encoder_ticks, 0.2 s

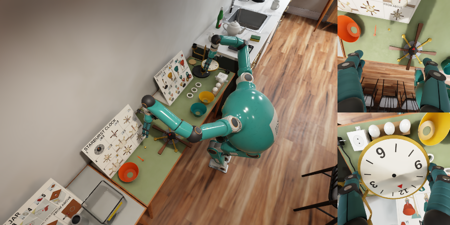R joints 136 98 -69 115 120 -110 -25, 404 -305 242, 1 1 -100, 19 98 1, 126, tips 0 -81 142, 12 79 143, -12 80 143. L joints 157 89 -103 63 -74 114 -84, 519 481 291, 0 0 -100, 0 -100 0, 126, tips 0 75 145, 12 -74 147, -12 -74 147. Torso joints 324. Base. Camera 124 1019 1298, 27 -54 -80, -89 -45 0
3601,3162,1262,3352,3417,799,1761,126,0,-81,142,12,79,143,-12,80,143,3833,3056,873,2765,1211,3342,1092,126,0,75,145,12,-74,147,-12,-74,147,324,0,0,2048

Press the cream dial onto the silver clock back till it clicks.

3602,3161,1262,3352,3418,798,1762,126,0,-61,149,12,65,149,-12,62,148,3833,3056,873,2765,1212,3342,1091,126,0,75,145,12,-74,147,-12,-74,147,324,1,35,2051
